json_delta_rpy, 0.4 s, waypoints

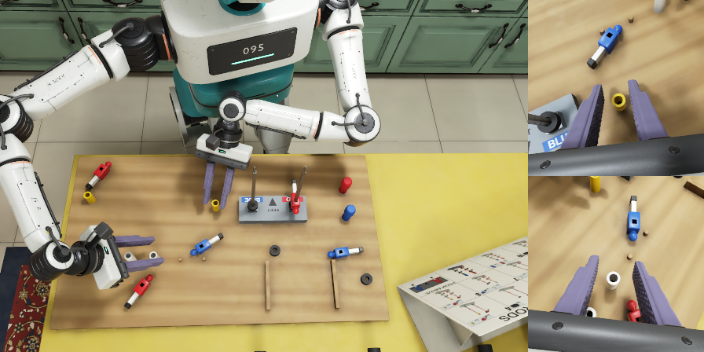R 434 -339 91, -11 61 -78, 99 17 0, 46. L 346 -161 74, 50 -35 -79, -57 -82 0, 34. Base. Camera 766 -221 1103, -39 18 -90, 32 95 5

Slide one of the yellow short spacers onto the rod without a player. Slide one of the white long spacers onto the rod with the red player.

{"right": {"position": {"x": -1.0, "y": -0.1, "z": -37.9}, "rotation": {"roll": -0.5, "pitch": -0.2, "yaw": 0.2}, "grip": 0.27}, "left": {"position": {"x": 0.0, "y": -0.5, "z": -39.1}}}
